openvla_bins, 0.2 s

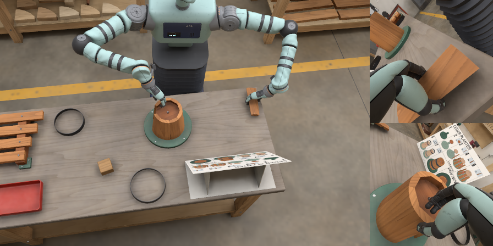R -124 -103 1586, -5 43 90, 72 64 -27, 28, tips 12 19 104, 18 59 105, 4 59 105. L 373 -115 1809, -3 44 90, 99 -11 9, 32, tips 13 -20 104, 18 -64 105, 4 -65 104. Base. Camera 2381, 4 -45 -89

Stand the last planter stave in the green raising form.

129 123 117 128 128 128 95 128 128 128 128 128 128 128 128 128 129 124 120 128 128 128 47 128 126 128 128 130 128 128 130 129 128 128 128
